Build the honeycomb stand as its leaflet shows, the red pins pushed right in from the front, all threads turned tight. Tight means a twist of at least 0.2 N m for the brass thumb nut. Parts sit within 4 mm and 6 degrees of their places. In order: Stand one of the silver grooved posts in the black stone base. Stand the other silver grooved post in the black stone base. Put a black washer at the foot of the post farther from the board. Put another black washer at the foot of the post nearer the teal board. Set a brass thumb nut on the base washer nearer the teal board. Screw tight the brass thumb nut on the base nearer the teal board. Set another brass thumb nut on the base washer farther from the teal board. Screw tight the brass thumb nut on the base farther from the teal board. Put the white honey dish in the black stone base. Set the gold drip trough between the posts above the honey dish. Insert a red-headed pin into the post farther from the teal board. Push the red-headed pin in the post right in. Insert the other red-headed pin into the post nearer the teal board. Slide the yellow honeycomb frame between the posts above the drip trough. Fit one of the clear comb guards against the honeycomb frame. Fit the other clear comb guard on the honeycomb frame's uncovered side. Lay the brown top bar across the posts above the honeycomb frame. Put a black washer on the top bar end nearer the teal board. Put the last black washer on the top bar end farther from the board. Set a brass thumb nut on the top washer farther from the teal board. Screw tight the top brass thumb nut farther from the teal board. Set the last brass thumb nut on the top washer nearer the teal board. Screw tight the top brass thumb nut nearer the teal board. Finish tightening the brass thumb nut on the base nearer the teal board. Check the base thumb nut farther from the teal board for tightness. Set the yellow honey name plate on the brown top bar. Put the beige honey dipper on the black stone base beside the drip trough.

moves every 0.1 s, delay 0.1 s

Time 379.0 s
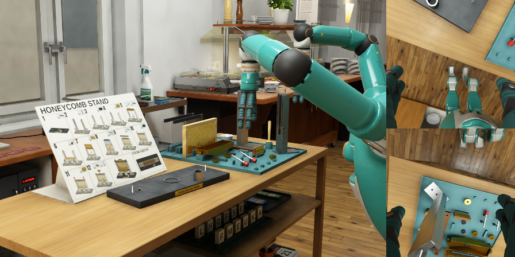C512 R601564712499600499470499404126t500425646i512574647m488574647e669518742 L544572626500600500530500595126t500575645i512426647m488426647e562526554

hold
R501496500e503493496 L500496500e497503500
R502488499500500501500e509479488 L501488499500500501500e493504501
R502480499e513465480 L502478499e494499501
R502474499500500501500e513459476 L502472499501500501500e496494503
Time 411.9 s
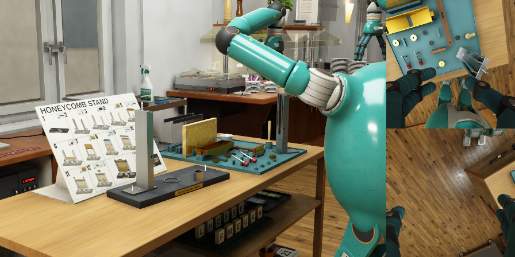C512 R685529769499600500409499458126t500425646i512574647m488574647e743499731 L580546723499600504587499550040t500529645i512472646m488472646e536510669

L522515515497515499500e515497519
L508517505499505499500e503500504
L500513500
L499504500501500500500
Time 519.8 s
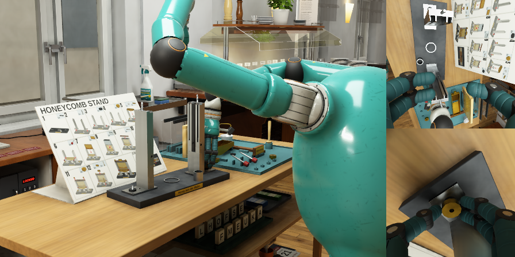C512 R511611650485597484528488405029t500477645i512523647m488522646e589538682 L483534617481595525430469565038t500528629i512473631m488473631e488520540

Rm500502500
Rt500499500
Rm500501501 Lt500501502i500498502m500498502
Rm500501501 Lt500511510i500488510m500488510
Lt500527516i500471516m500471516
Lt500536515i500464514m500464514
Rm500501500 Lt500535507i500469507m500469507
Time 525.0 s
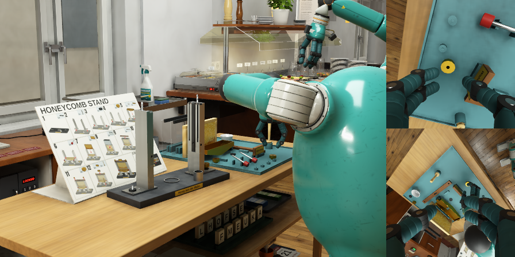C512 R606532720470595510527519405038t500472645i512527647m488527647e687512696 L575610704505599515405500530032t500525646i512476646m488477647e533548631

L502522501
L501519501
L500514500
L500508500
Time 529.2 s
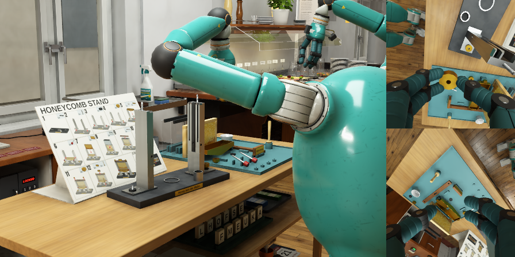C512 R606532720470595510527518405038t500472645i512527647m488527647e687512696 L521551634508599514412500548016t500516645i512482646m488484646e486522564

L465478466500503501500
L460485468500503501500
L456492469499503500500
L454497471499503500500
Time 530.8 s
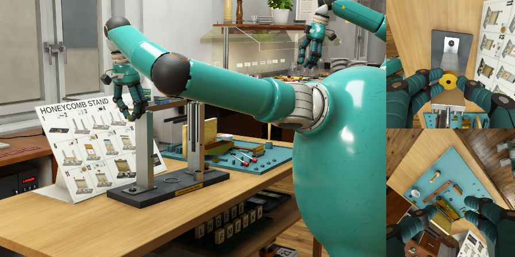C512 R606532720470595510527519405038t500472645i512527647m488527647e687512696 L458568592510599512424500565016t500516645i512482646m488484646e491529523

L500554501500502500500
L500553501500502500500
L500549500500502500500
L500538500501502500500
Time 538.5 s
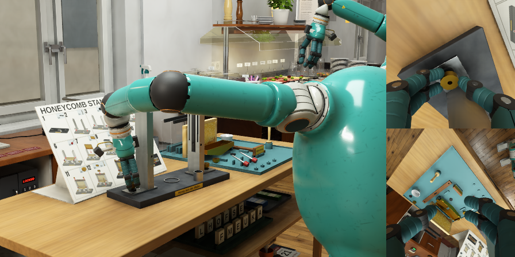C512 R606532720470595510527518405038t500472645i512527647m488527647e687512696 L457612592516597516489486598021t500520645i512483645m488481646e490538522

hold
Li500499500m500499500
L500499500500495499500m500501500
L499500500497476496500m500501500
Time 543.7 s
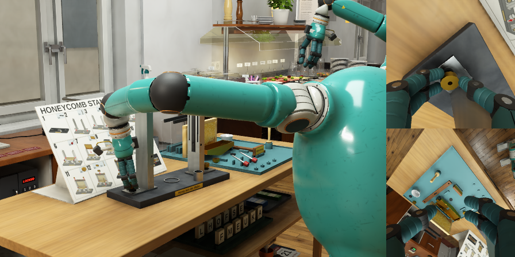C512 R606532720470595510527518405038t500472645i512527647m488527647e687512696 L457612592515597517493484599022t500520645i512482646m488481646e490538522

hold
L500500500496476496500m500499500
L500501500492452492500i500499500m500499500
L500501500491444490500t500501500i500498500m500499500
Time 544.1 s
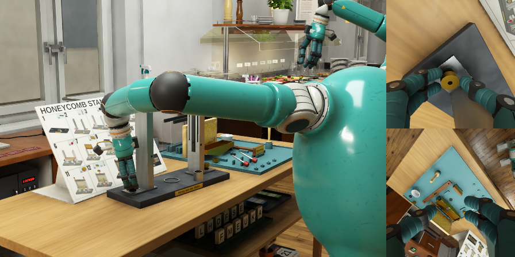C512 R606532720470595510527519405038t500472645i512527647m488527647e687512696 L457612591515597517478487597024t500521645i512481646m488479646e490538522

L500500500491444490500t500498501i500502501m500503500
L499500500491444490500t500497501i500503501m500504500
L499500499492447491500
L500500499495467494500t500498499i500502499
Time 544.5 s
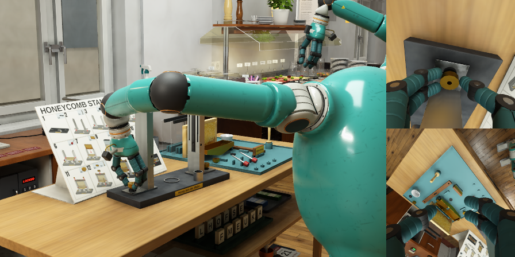C512 R606532720470595510527519405038t500472645i512527647m488527647e687512696 L457612591516597516412506548023t500520645i512481647m488480646e490538522

L500500500499493499500t500493497i500505498m500506498
L500500501503522504500t500490496i500507497m500508497
L500499501507545508500t500490496i500508497
L500499500509555509500t500490496i500508497m500508497e500497501
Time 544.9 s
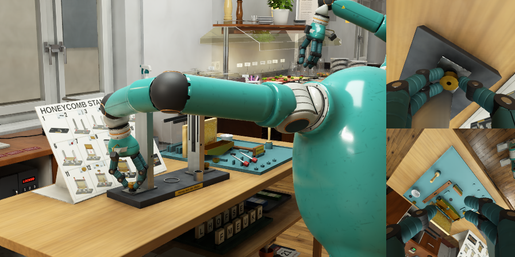C512 R606532720470595510527519405038t500472645i512527647m488527647e687512696 L457612591515597516407509535018t500518644i512483646m488483646e490538522

L501499500509556510500t500494498i500505499m500504499
L501499500509556510500t500498499i500501500m500501500
L500500500508553509500t500501500i500499500m500499500
L500500500505533506500t500502500i500497500m500497500
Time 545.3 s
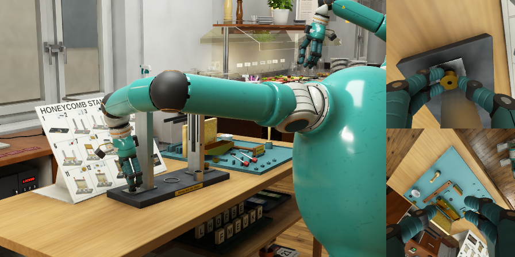C512 R606532720470595510527519405038t500472645i512527647m488527647e687512696 L457612592515597516464490593018t500518645i512483646m488484646e490537522

L500500500502507501500t500502500i500497500m500496500
L500500500497478496500
L499500500493455492500
L499500500491446491500i500499500
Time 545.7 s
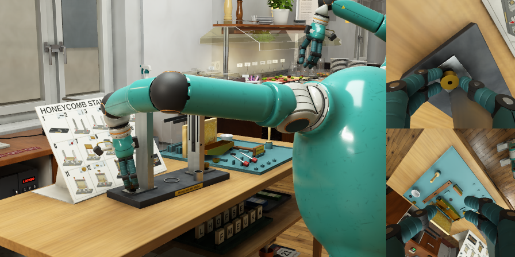C512 R606532720470595510527518405038t500472645i512527647m488527647e687512696 L457612592516597516477487597023t500521645i512480646m488480646e490538522

L499501499491444491500t500497501i500503501m500502501
L500501499491443490500m500503501
L500500499492447491500
L500500500495468494500t500495498i500503499m500503499
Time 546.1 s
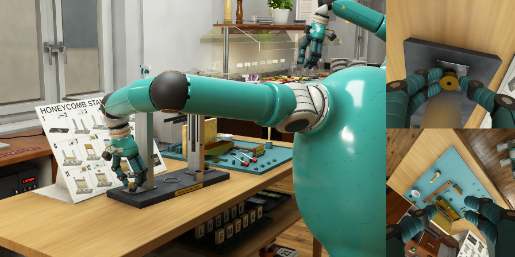C512 R606532720470595510527519405038t500472645i512527647m488527647e687512696 L457612591515597517408508538021t500519646i512481647m488481647e490537522

L500500500499493499500t500490495i500507497m500507497
L500500500503522504500t500490496
L500499500507545508500m500507498
L501499500509554509500t500490497i500507498
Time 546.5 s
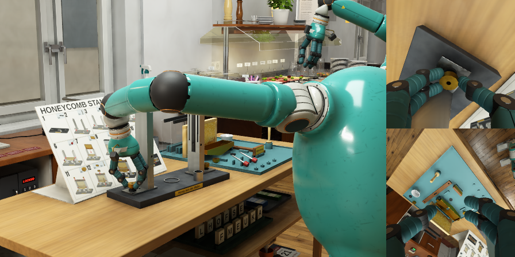C512 R606532720470595510527518405038t500472645i512527647m488527647e687512696 L457612591515597516407509535019t500518645i512483646m488482646e490537522

L501499500509556510500t500492498i500505499m500505499
L501499500509557510500t500497499i500502500m500501500e500497501
L500499500508553509500t500500499i500499500m500498500
L500499500505533506500t500501499i500497500m500496500
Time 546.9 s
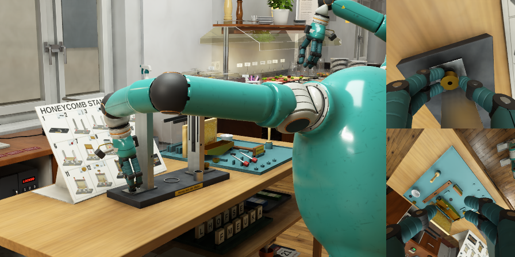C512 R606532720470595510527519405038t500472645i512527647m488527647e687512696 L457612592515597516464490593019t500519646i512483646m488483646e490538522

L500501500501507501500t500502499i500497500m500496500
L500500500497478496500
L500500500493455492500i500498500m500499500
L499500500492445491500
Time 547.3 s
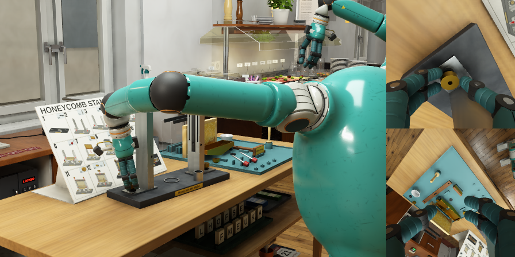C512 R606532720470595510527518405038t500472645i512527647m488527647e687511696 L457612591516597516468489594025t500522645i512480646m488479646e490537522

L499501500491444491500t500497500i500503500m500503500
L500500499491444490500
L500500499492447491500t500497501m500504501
L500500499495467494500t500495499i500504499m500503499
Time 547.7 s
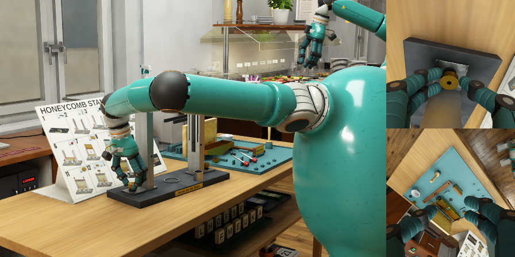C512 R606532720470595510527518405038t500472645i512527647m488527647e687511696 L457612591515597517408508538022t500520645i512482646m488481646e490537522

L500500500499493498500t500488495i500509497m500509497
L500500500503522504500t500487494i500509496m500510496
L500500500507545508500t500490496i500507498m500507498
L500499500509555510500t500490497i500507498m500508498
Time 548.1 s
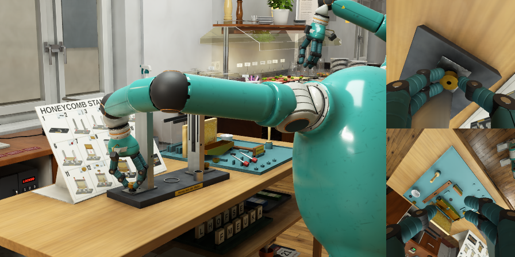C512 R606532720470595510527518405038t500472645i512527647m488527647e687511696 L457612591515597517410507544017t500517644i512484645m488483646e490538522

L500499500509556510500t500493498i500505499m500506499
L501500500509556510500t500497499i500502500m500502500
L500500501508553509500t500500499i500499500m500498500e500497501
L500500500505533506500t500501499i500497500m500497500
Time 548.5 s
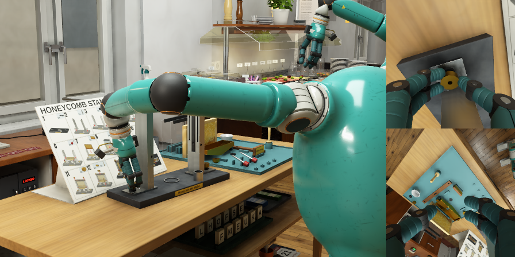C512 R606532720470595510527519405038t500472645i512527647m488527647e687512696 L457612591515597516473488596018t500519645i512484646m488483646e490538522

L500500500503512502500t500502499i500496500m500496500
L500499500
L500500500500500500500
hold
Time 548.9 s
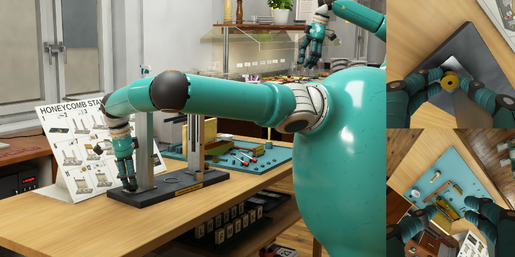C512 R606532720470595510527519405038t500472645i512527647m488527647e687512696 L457612592516597517493484598024t500521645i512481646m488479646e490537522

L500500500499496499500t500501500i500498500m500499500
L500500500496476496500t500502501i500498501
L500501500493455492500i500498501
L500501499491445491500m500499501
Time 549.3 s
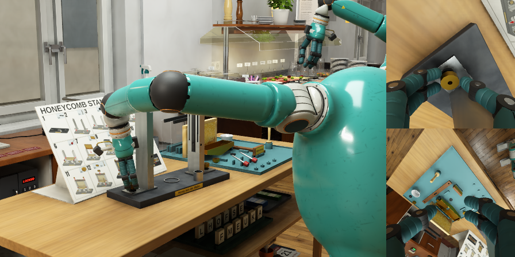C512 R606532720470595510527518405038t500472645i512527647m488527647e687512697 L457612592515597516468489594026t500522645i512479646m488479646e490537522

L499500499491443490500t500497500i500503500m500503500
L499500500491443490500t500495500i500505500m500504500
L499500500492447491500t500499500i500501500m500501500
L500500500495468495500t500493498i500505499m500505499
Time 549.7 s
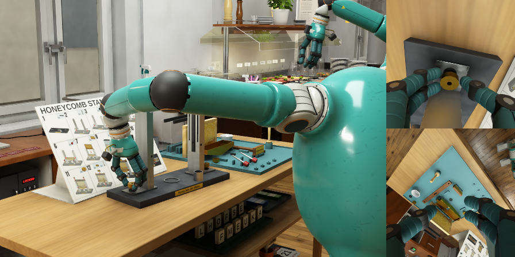C512 R606532720470595510527519405038t500472645i512527647m488527647e686512697 L457612591516597517412506547023t500521645i512480646m488480646e490537522

L500500500499493499500t500487495i500510497m500510497
L500500500503522504500t500484493i500513495m500513495
L500500500507545507500t500486494m500512496
L501499500509555509500t500487495i500511496
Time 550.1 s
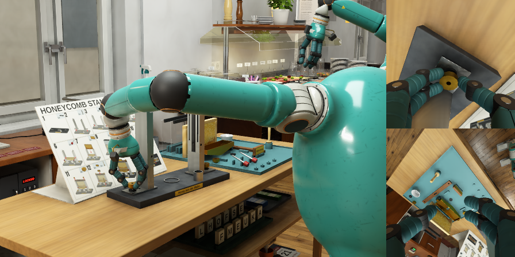C512 R606532720470595510527518405038t500472645i512527647m488527647e687512697 L457612591515597516410507543018t500518644i512483646m488483646e490537522

L501499500509556510500t500490497i500508498m500508498
L501499500509557510500t500496499i500502500m500502500
L500500500509553509500t500500499i500499500m500498500
L500500500506533506500t500501499i500497500m500496500
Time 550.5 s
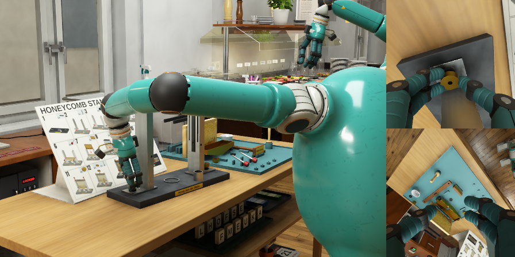C512 R606532720470595510527519405038t500472645i512527647m488527647e687512697 L457612591516597516474488596018t500519645i512483646m488484646e490538522

L500500500501507502500t500502499i500497500m500495500
L499500500496478496500m500497500
L499500500493455492500e500497501
L500500500492445491500i500499500
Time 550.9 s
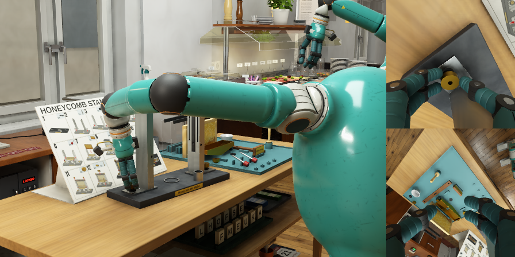C512 R606532720470595510527519405038t500472645i512527647m488527647e686512697 L457612592516597516468489594024t500521644i512480646m488480646e490538522

L500500499491444491500t500498501i500503501m500502501
L500500499491443490500m500503501
L500500500492447490500t500497501
L500500500495468494500t500495499i500504499m500504499
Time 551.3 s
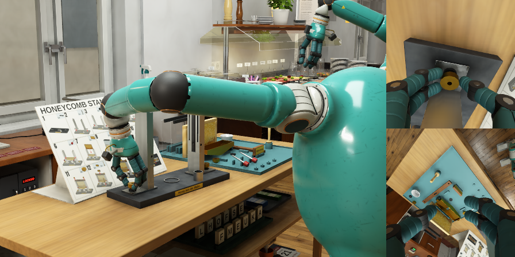C512 R606532720470595510527519405038t500472645i512527647m488527647e686512697 L457612591515597517412506547022t500520645i512482647m488481647e490537521

L500501500499493499500t500489496i500508497m500508497
L500501500503522504500t500489495i500508496m500509496
L500500500507545508500t500492496i500506497m500507497
L500499501509555509500t500491497i500507498m500508498
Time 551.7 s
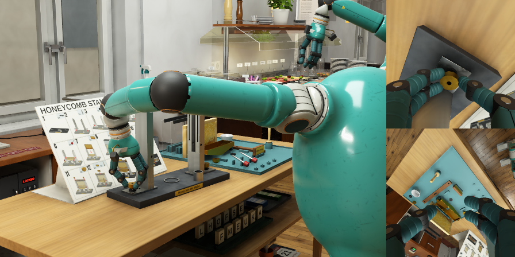C512 R606532720470595510527519405038t500472645i512527647m488527647e686512697 L457612591515597517410507544018t500518645i512484646m488482646e490538521

L500499501509556510500t500493498i500505499m500506499e500497501
L500499501509556510500t500497499i500501500m500502500
L501499500509553510500t500500499i500499500m500499500
L501501500505533506500t500502500i500498500m500497500
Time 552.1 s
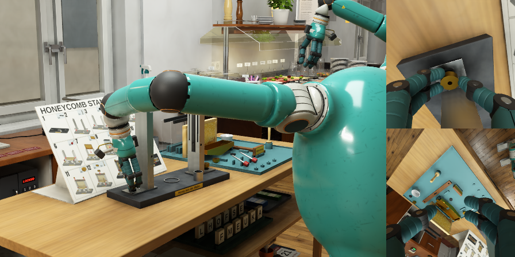C512 R606532720470595510527519405038t500472645i512527647m488527647e687512696 L457612591515597516473488596019t500519645i512484646m488483646e490537522

L500500500501507501500t500502500i500497500m500496500
L500500500497478496500m500497500
L500500500493455492500
L500500500491446490500t500501500i500498500m500499500
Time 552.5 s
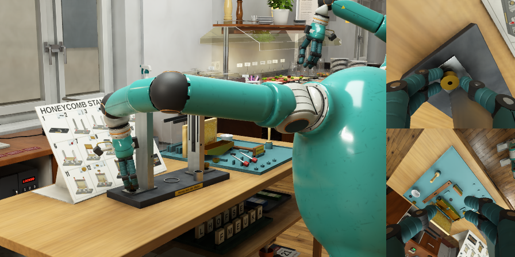C512 R606532720470595510527518405038t500472645i512527647m488527647e687512697 L457612591515597517468489594024t500522645i512481646m488479646e490537522

L499500500491444490500t500497500i500502500m500503500
L499501499491443491500t500497499i500502500m500502500
L499500499491447491500t500489496i500508498m500508498
L500500499495467494500t500499500i500500501m500501500
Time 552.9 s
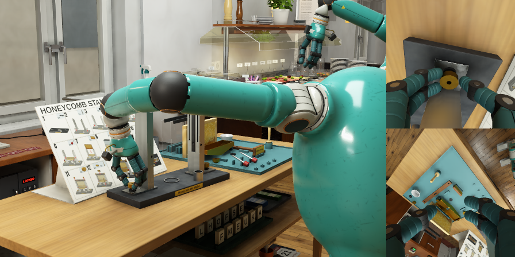C512 R606532720470595510527518405038t500472645i512527647m488527647e687512697 L457612591515597517412506547022t500520645i512481646m488480646e490537522

L500500500499493499500t500492498i500505499m500507498
L500500500503522504500t500486495i500511496m500512496
L501500501507545508500t500485494
L501500500509555509500t500490496i500508497m500509497
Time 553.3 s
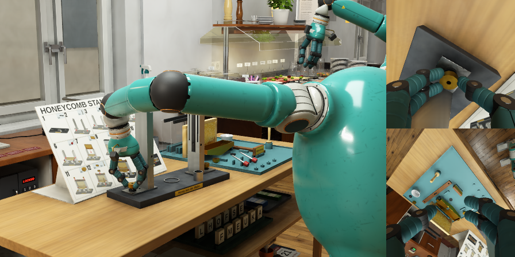C512 R606532720470595510527519405038t500472645i512527647m488527647e687512696 L457612591515597516410507543016t500517644i512484646m488483646e490538522

L501500500509557510500t500493498i500505499m500505499
L501500500509557510500t500497499i500501500m500501500e500497501
L501500500508553509500t500500499i500499500m500498500
L500500500506533506500t500501499i500497500m500497500
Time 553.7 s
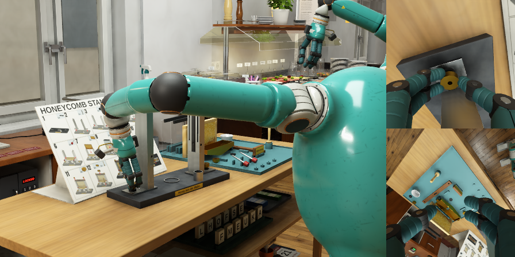C512 R606532720470595510527519405038t500472645i512527647m488527647e687512696 L457612592516597516474488596018t500519645i512484645m488483646e490537522

Lt500502499i500496500m500496500
hold
hold
L500500500496476496500
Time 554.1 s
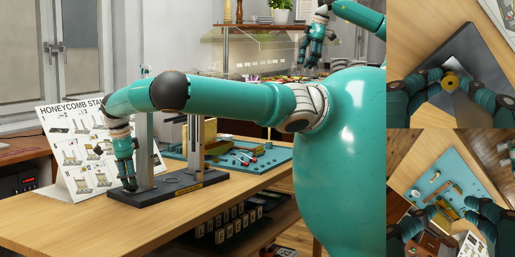C512 R606532720470595510527518405038t500472645i512527647m488527647e687512696 L457612591515597517493484598024t500521644i512480646m488480646e490537522

L499500501492452492500
L499500500491444490500
L500500499491444490500t500498501i500502501m500502501
L500500499491443490500i500503501m500503501
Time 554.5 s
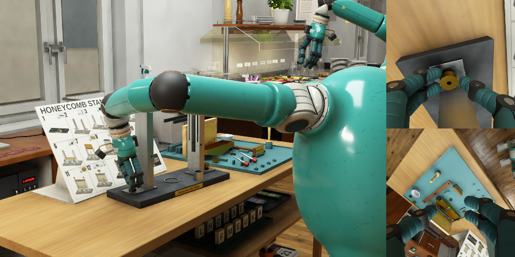C512 R606532720470595510527518405038t500472645i512527647m488527647e687512696 L457612591515597516432499573024t500521644i512480646m488479646e490537522

L499500500492447491500t500497501m500504501
L499500500495468494500t500495499i500504499m500504499
L500500500499493499500t500489496i500508497m500509497
L500500501503522504500t500486494i500510496m500511495
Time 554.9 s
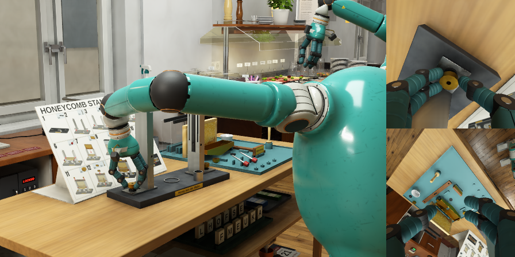C512 R606532720470595510527519405038t500472645i512527647m488527647e687512696 L457612591516597517403512522021t500519645i512482647m488481647e490537522

L500500501507545508500t500489495i500508497m500509496
L500499501509554509500t500489496i500509497m500509497
L501499500509556510500t500492497i500506498m500506498
L501499500509557510500t500497499i500502500m500502500
